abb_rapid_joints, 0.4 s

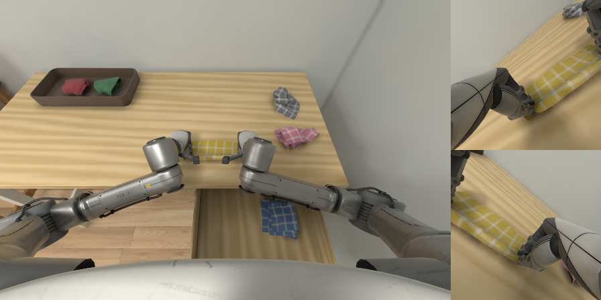R joints 27 29 -64 121 -4 -89 72, 523 -63 849, 10 0 -99, 99 5 10, 0, tips 16 39 135, 25 53 135, 6 57 136, -11 52 131. L joints 21 39 -57 125 -1 -81 68, 523 143 851, 11 -1 -99, -99 6 -11, 0, tips 17 -40 136, 26 -52 135, 6 -54 135, -12 -51 131. Torso joints 772. Base. Head 0 56. Camera 125 0 1459, 56 0 -83, 0 -100 0
T_ROB_R: MoveAbsJ [26.8,29.2,-63.6,120.6,-4.1,-89.0,71.9], vmax, fine, tool0;
T_ROB_R: g_MoveTo 0.0;
T_ROB_R: Set_thumb [16.5,38.7,135.3];
T_ROB_R: Set_index [24.9,52.8,135.2];
T_ROB_R: Set_middle [6.5,57.1,135.8];
T_ROB_R: Set_ring [-11.2,51.5,131.5];
T_ROB_L: MoveAbsJ [21.0,39.5,-57.3,125.5,-1.3,-81.4,68.4], vmax, fine, tool0;
T_ROB_L: g_MoveTo 0.0;
T_ROB_L: Set_thumb [16.7,-40.2,135.5];
T_ROB_L: Set_index [25.8,-52.2,135.0];
T_ROB_L: Set_middle [6.5,-54.2,135.1];
T_ROB_L: Set_ring [-11.8,-51.2,131.2];
Set_torso [772.2];
Set_base [0.0,0.0,0.0];
Set_head [0.1,55.9];

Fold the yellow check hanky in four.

T_ROB_R: MoveAbsJ [28.6,28.2,-60.6,119.8,5.6,-92.2,69.4], vmax, fine, tool0;
T_ROB_R: Set_thumb [18.5,58.3,128.4];
T_ROB_R: Set_index [22.6,44.0,132.4];
T_ROB_R: Set_middle [6.0,51.0,132.9];
T_ROB_R: Set_ring [-11.2,51.4,131.5];
T_ROB_L: MoveAbsJ [23.8,39.2,-55.6,124.9,8.8,-85.2,66.3], vmax, fine, tool0;
T_ROB_L: Set_thumb [18.7,-60.0,128.6];
T_ROB_L: Set_index [22.8,-45.2,132.0];
T_ROB_L: Set_middle [6.6,-50.1,133.1];
T_ROB_L: Set_ring [-11.8,-51.2,131.3];
Set_base [0.0,-0.1,0.0];
